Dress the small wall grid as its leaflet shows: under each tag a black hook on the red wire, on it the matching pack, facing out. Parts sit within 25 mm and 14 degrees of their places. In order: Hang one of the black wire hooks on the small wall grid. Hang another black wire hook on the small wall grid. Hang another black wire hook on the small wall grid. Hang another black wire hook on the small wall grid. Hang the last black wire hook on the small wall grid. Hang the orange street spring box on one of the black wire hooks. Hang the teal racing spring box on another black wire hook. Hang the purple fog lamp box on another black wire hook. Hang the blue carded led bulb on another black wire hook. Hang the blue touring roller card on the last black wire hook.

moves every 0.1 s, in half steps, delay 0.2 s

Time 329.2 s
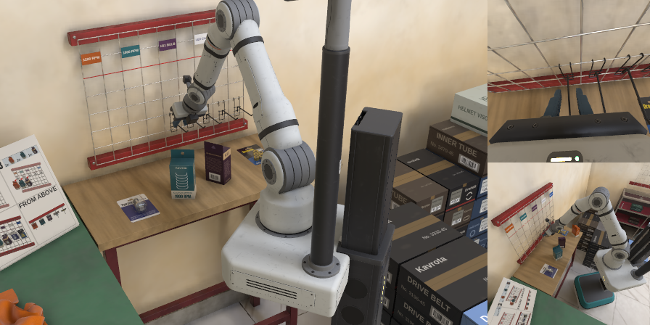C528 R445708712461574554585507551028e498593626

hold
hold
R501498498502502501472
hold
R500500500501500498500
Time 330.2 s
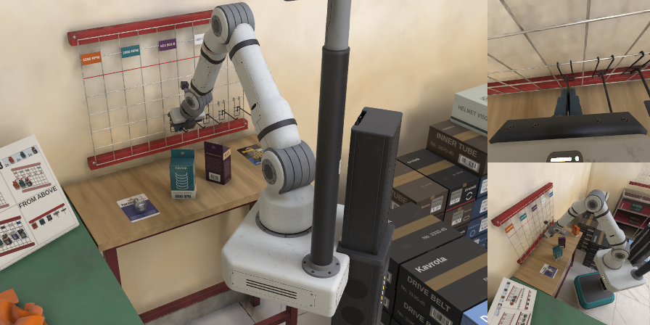C528 R443712713461574555586506551003e495597630

R500482500
R503464497
R507452482
R509452468499500502500
R490450460
R464450459498500499500
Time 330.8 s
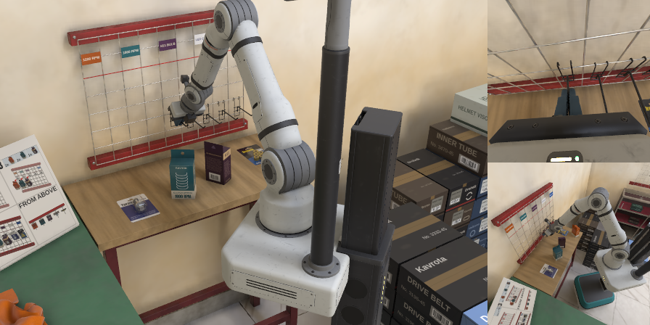C528 R444705711461574555586507551003e497594627

R434444454497498497500
R412436449
R403430444497500500500
R400430441498500499500
R399428443498500499500
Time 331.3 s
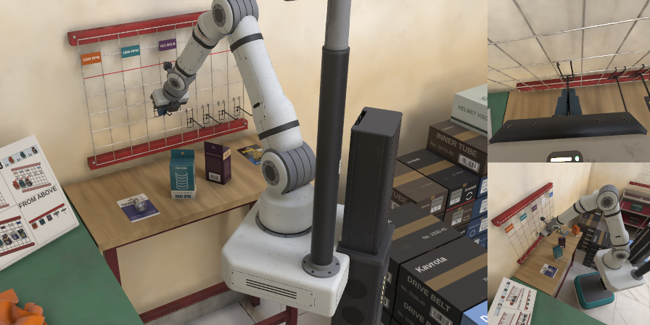C528 R429689699461575553585507552003e497586614

R398428444
R401428444498500499500
R404430447
R418440454
R436454464
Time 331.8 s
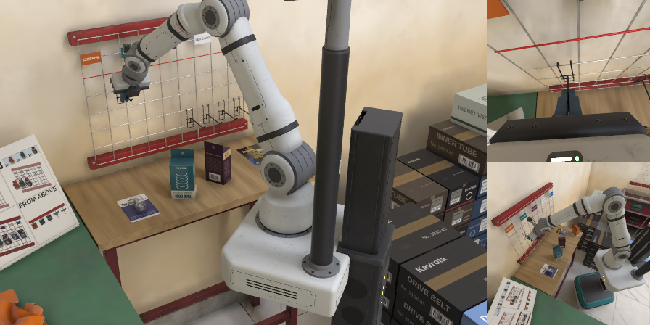C528 R403670683463577553586507551003e491584603

R459470478
R476482488
R488492495
hold
hold
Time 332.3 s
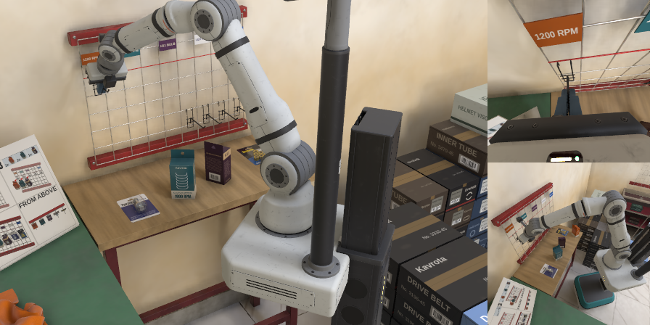C528 R390661676463577552586507551003e486585599

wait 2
R498498506498500499500
R492498512
R490498518498500499500
R491500516
R494506510
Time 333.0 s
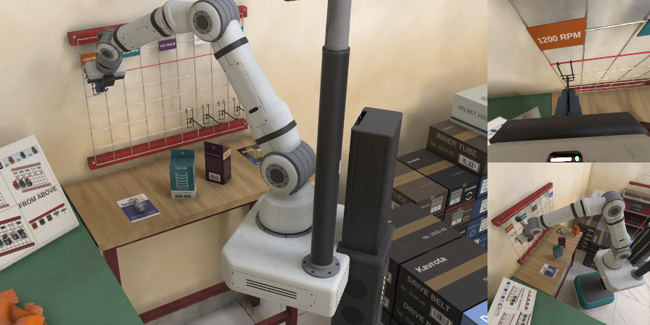C528 R389661677463577552586507551003e485586600

R499514504
R500516500
R500514500
R500510500
R502506501498500499500
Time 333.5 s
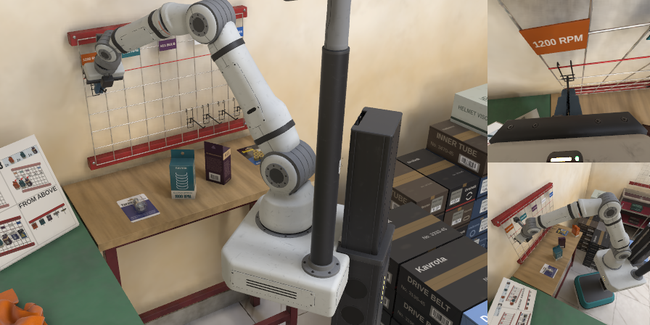C528 R388663680463577552586507551003e483587602

hold
R501500498
hold
hold
R500500500500500500521
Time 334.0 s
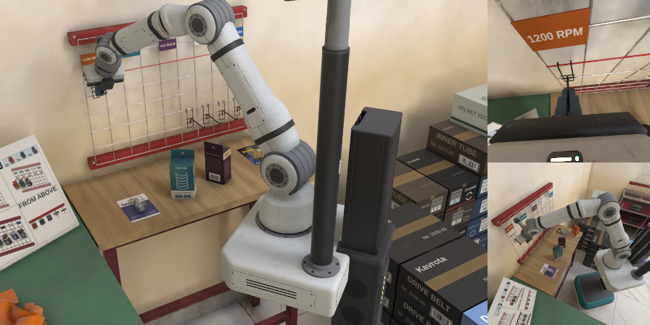C528 R388665680464578551586506551003e482588602

hold
hold
hold
hold
hold
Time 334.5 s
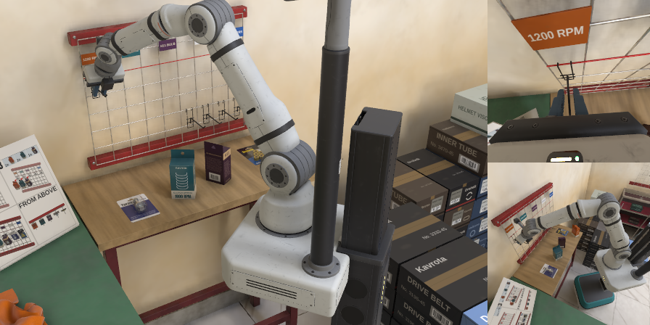C528 R388665679464578551586506551021e482588602

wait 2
R505482494
R512466489
R522462490
R531474498502500501504
R547496516503500500500
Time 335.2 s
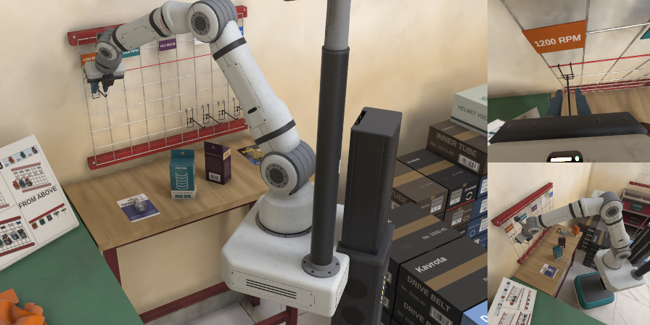C528 R389660678464578551586507551024e484586601

R565518532
R585532549504502498500
R600538559506502500500
R606544561507502498500
R604550560507502498500
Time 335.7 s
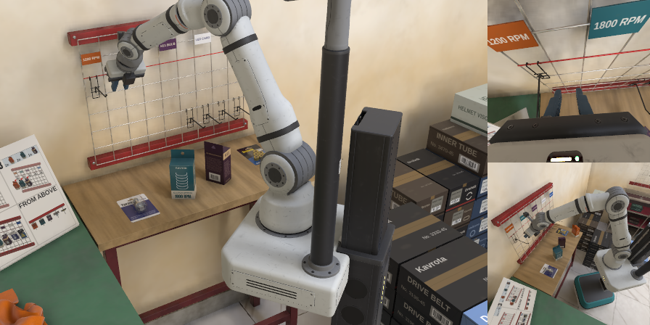C528 R406663686464577554586505551028e492582600

R601558557
R599562556504502498500
R597568556504500498500
R592574552
R591578551501500498500
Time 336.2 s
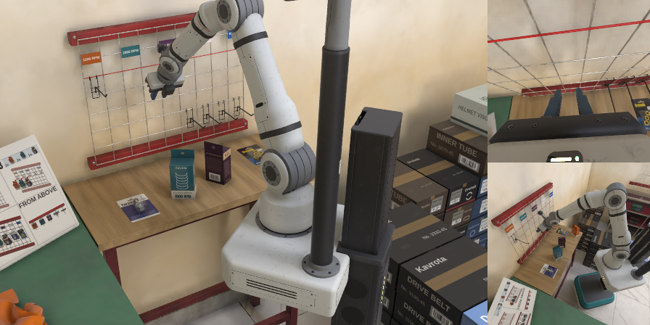C528 R433678702466574558587501550028e500582607

R586574550
R574562542501498498500
R558548534
R539532523
R525520514498500499500
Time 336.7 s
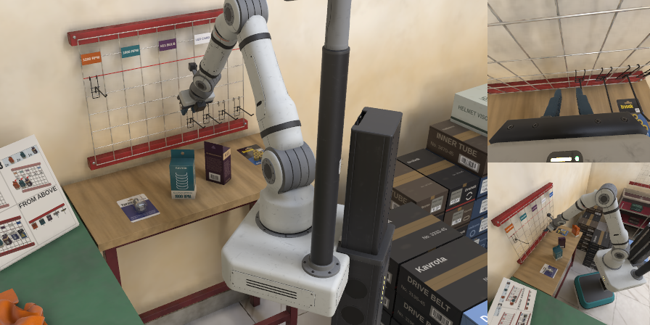C528 R454697714466574558586500551028e504588621

R513510509
R509506505
hold
hold
hold
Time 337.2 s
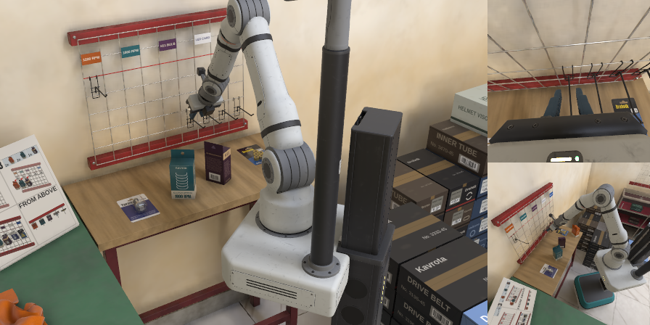C528 R459702717466574558586500551028e505590626

R497520510
R493542518
R490554523
R493548520
R497528510
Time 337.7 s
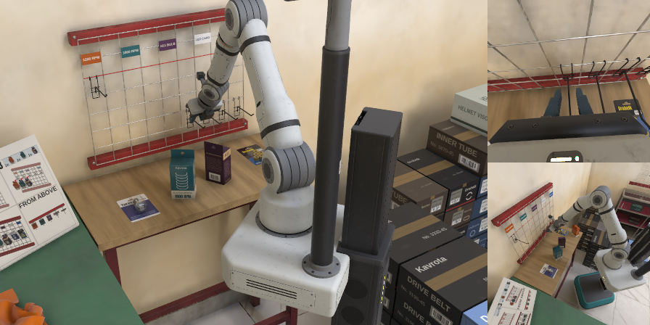C528 R458708720466574557586500551028e504593629

R499508504
hold
R501500498500500500472
hold
hold
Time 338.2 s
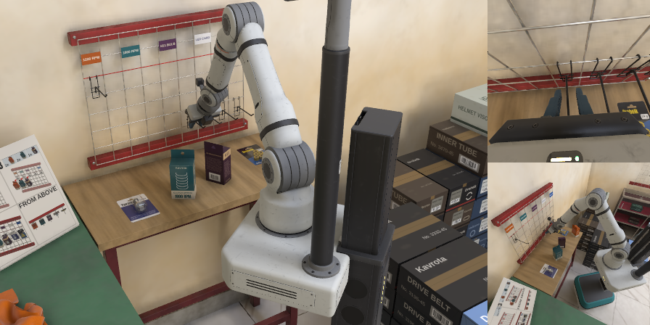C528 R457713722466574558586500551028e502598634

R500498500
hold
hold
hold
hold
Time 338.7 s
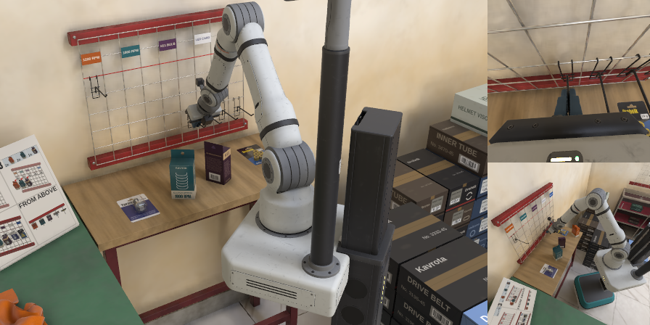C528 R458713722466574557586500551003e502598634

R500482500
R500464497
R507452482
R510450467
R491444461
R466440460501502498500
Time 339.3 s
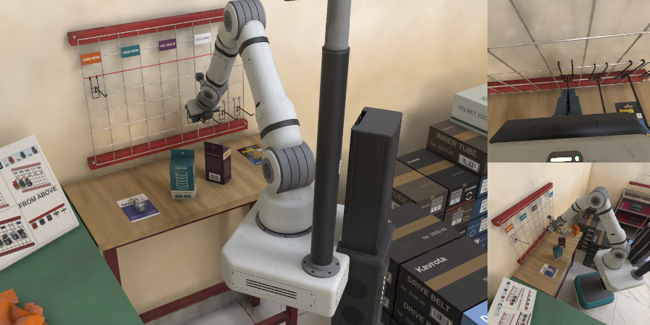C528 R458707721466574558586500551003e504594630

R437430457
R417420453
R409412449498500499500
R408412448497500497500
R406414446
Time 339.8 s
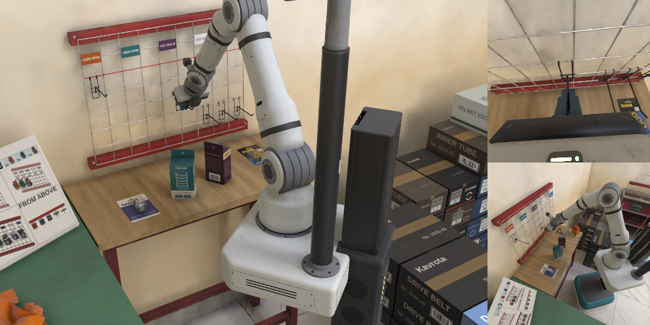C528 R447689709467574558586499550003e503585615

R408416450496498499500
R423426458
R439442466496498502500
R460462479
R476478488
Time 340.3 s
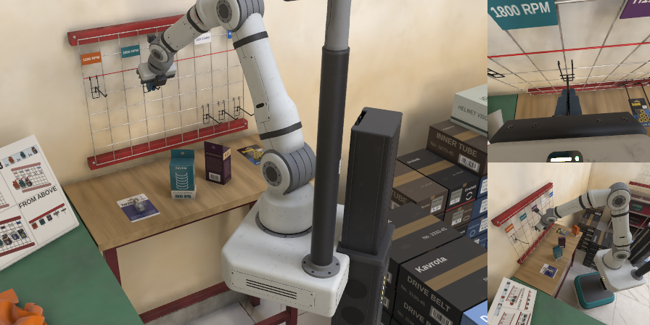C528 R424666696468576556586499551003e500580603

R491490495
hold
R500498500
R500500500498500499500
hold
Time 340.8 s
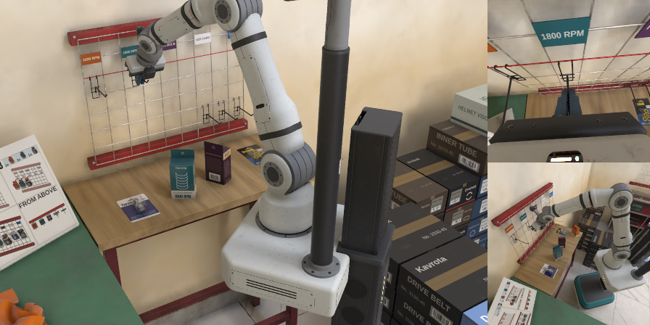C528 R418661692467577555586500551003e499580601

hold
hold
R496500507
R491502513
R490504518498500499500
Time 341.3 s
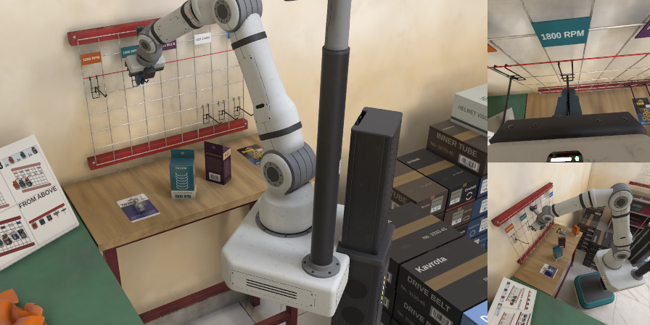C528 R418661692468577554586500551003e499580601

R491504516
R495506509
R499514502
R500516500499500502500
R500516500
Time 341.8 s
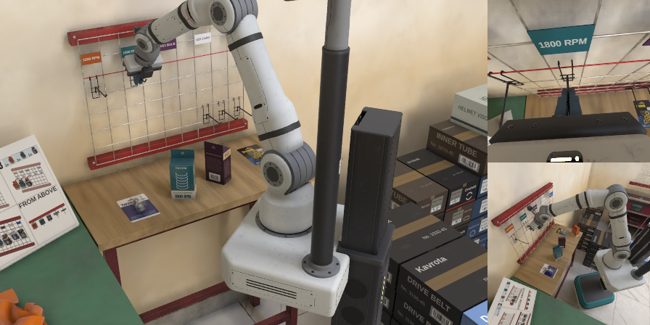C528 R416662696468578554586500551003e496582604

R500512500
R500506500
hold
hold
R500500500500500500521
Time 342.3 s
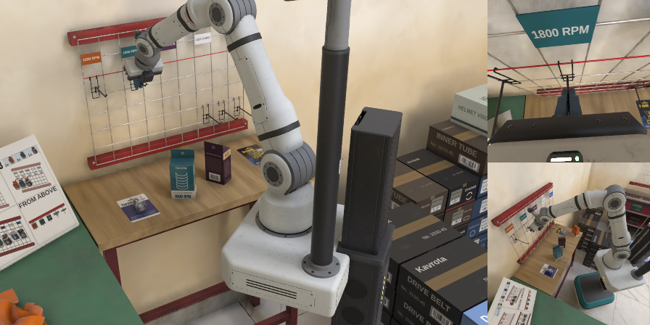C528 R416665696468578553586501551003e495583605

hold
hold
hold
hold
hold
R505482491
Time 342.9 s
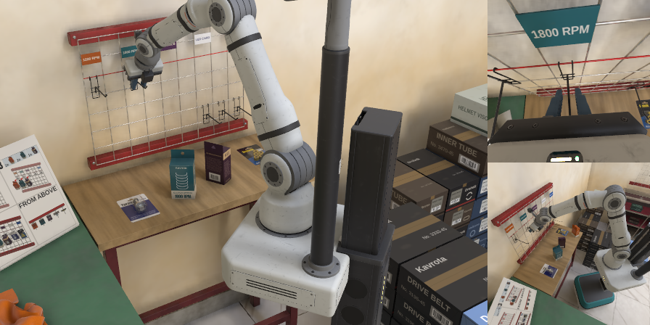C528 R415665696468578553586501551024e495583605

R512466486
R522460490503502500500
R531470500503502500504
R550488522506504502500
R570508539510508503500
R588534551512508505500
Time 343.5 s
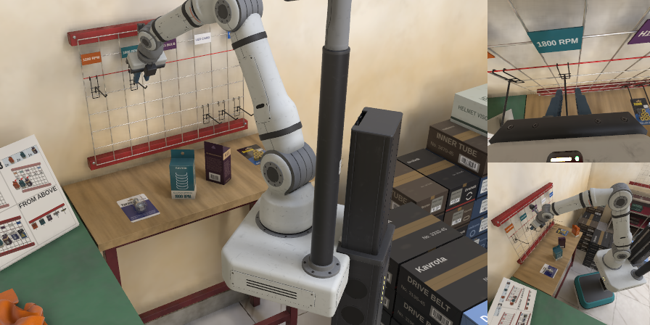C528 R420659694468577555586500551024e499580601

R592554555512506505500
R583562550509504505500
R571562540505502507500
R567562539502500507500
R574572542501498508500
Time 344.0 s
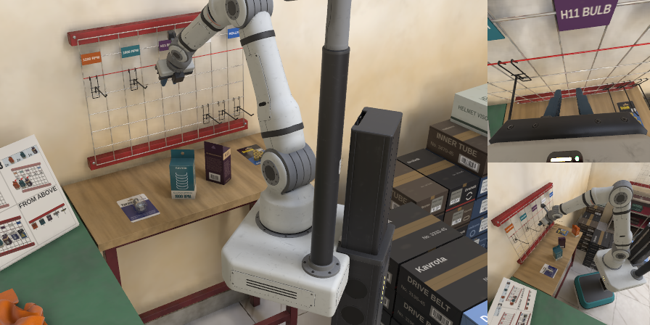C528 R441668707468571563589499546028e506579605

R583582547498494509500
R585584549492494509500
R580580545488494508500
R568568537489494507500
R553554527493496505500
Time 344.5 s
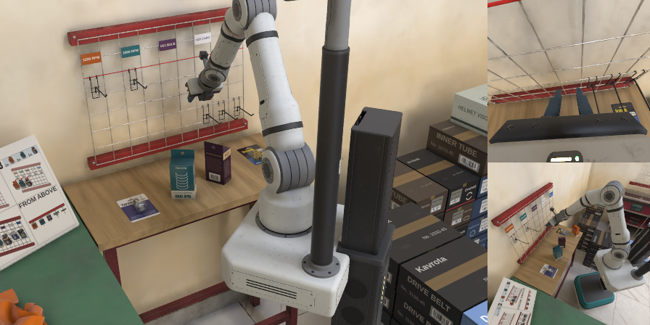C528 R461688719461569561587507548028e510585620

R537534518496498502500
R522520511497498500500
R510510506
R507506504499500502500
R503502503
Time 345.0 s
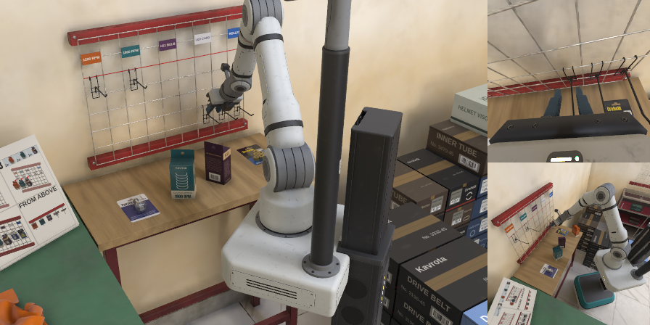C528 R473701726456571555585513551028e515592632

hold
hold
R492518506
R485538514
R482550518
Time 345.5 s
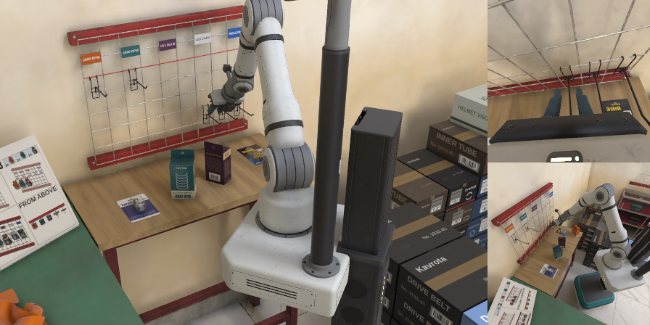C528 R474702727455571554585514551028e515593633

R484544515
R491526508
hold
hold
R500498500500500500472
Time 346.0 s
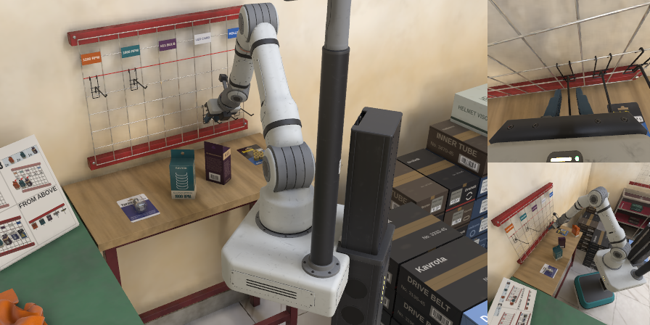C528 R470712730456571554585514551028e512600640

hold
hold
hold
hold
hold
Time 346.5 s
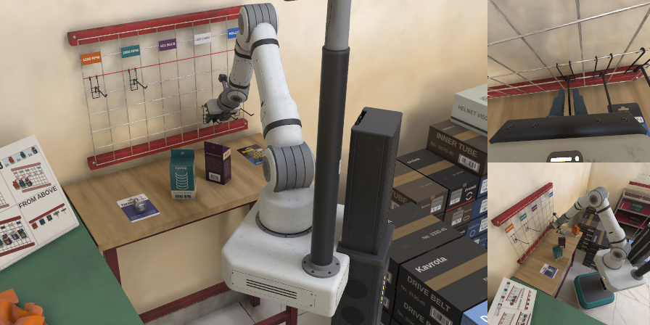C528 R470712730455571554585514551011e512600640

hold
hold
R500482500
R503464497
R509452484
R510450469
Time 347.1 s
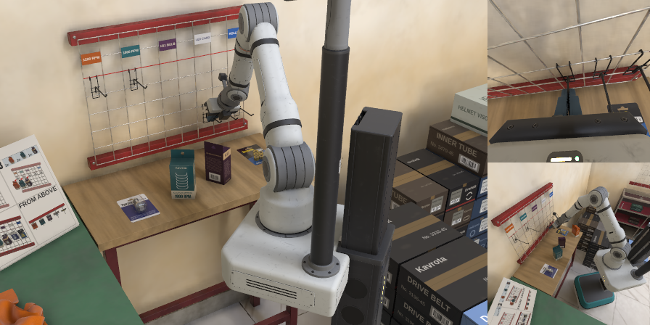C528 R470710730456571554585514551003e512599639

R497442463498500499500
R477436465496500499500
R456428468494498498500
R448422469
R444418468
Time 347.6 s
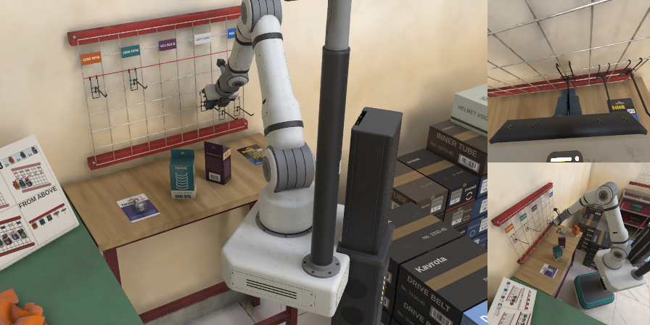C528 R468694722456572553585515551003e514590628

R442418469
R441418471
R442420469498500499500
R451428471
R459440478498500499500
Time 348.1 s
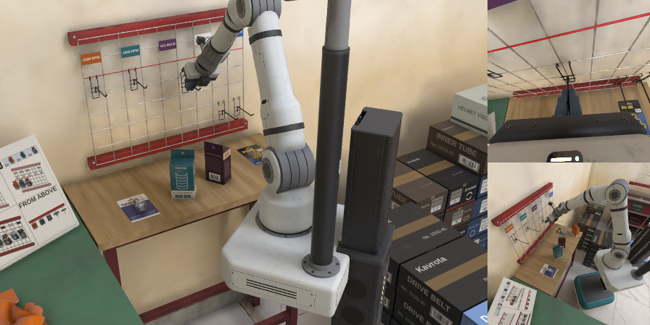C528 R453673714456573552585514551003e512581613

R472460487498500499500
R484476491
hold
R498496499
hold
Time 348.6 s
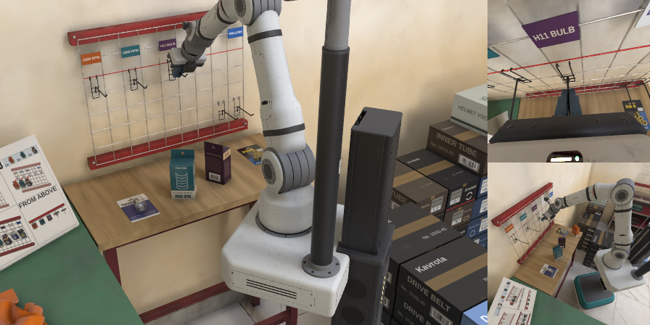C528 R445661709457574552585514551003e511578605

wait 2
R496498507498500499500
R493498515
R489500519498500499500
R492502519
R495508512
